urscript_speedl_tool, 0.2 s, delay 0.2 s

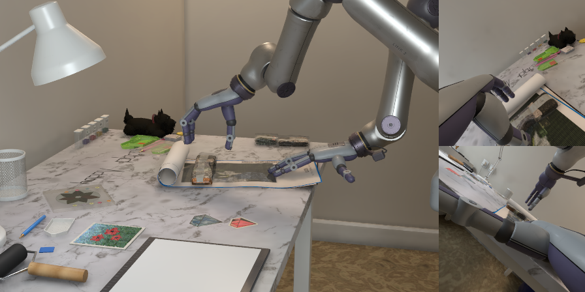R 224 583 1704, -35 94 2, -93 -35 6, 106, tips 134 1 35, 32 150 116, 6 160 120, -21 151 116. L -26 458 1724, -14 99 4, 97 14 -20, 79, tips 21 -2 137, 27 -97 138, 5 -98 138, -16 -98 134. Camera 1284, 0 26 96, 100 0 0

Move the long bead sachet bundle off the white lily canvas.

speedl(in_tool([0.000, 0.000, 0.000, 0.00, 0.00, 0.00]), a=5) # right
rq_move(0) # right
set_thumb([0.000, 0.000, 0.000]) # right
set_index([0.000, 0.000, 0.000]) # right
set_middle([0.000, 0.000, 0.000]) # right
set_ring([0.000, 0.000, 0.000]) # right
speedl(in_tool([0.000, 0.000, 0.000, 0.00, 0.00, 0.00]), a=5) # left
rq_move(15) # left
set_thumb([0.009, 0.023, -0.002]) # left
set_index([0.002, -0.010, 0.002]) # left
set_middle([0.000, -0.015, 0.000]) # left
set_ring([0.000, 0.000, 0.000]) # left
